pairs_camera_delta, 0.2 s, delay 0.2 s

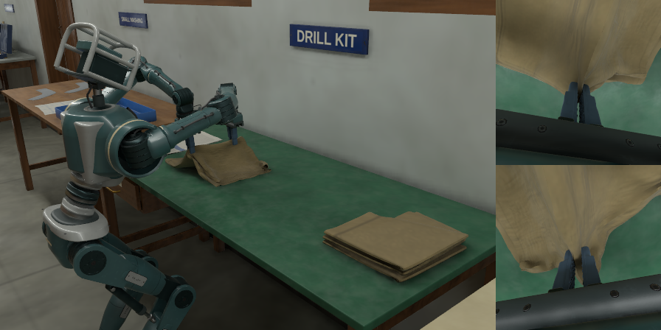R -59 -96 2027, 10 91 39, -58 -27 77, 11. L -217 -59 1921, 10 91 40, 59 26 -76, 5. Base. Camera 1519, -4 -94 -35

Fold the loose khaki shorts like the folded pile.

R: position x=-1 y=-30 z=-10 rotation rx=+1.0 ry=-0.2 rz=-0.9 grip=-5 | L: position x=-1 y=-29 z=-12 rotation rx=+0.0 ry=+0.0 rz=+0.1 grip=-5 | base forward=+0 left=+0 turn_left=+0.0
